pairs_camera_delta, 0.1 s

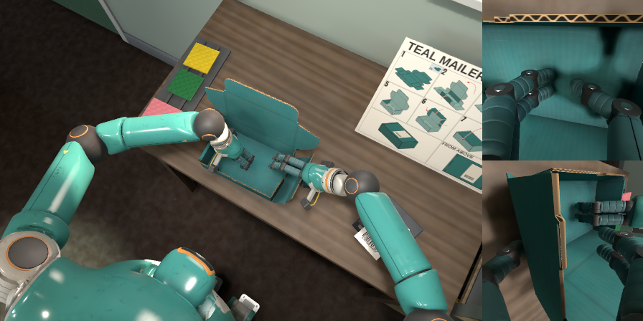R 121 31 983, -57 -10 82, -67 -51 -53, 85, tips 0 -53 145, 12 49 147, -12 50 147. L -6 -2 1076, 29 34 89, -82 -40 42, 18, tips 0 17 144, 12 -17 147, -12 -18 147. Base. Camera 1042, -8 -31 -95

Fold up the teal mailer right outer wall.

R: position x=-8 y=-9 z=-13 rotation rx=+2.2 ry=-4.9 rz=+1.4 grip=+22 thumb thumb_x=+0 thumb_y=-11 thumb_z=+0 index index_x=+0 index_y=+12 index_z=+0 middle middle_x=+0 middle_y=+11 middle_z=+0 | L: position x=+0 y=+4 z=+13 rotation rx=-0.5 ry=+0.2 rz=+0.0 grip=+16 thumb thumb_x=+0 thumb_y=+16 thumb_z=+5 index index_x=+0 index_y=+0 index_z=+0 middle middle_x=+0 middle_y=+0 middle_z=+0 | base forward=+0 left=+0 turn_left=+0.0
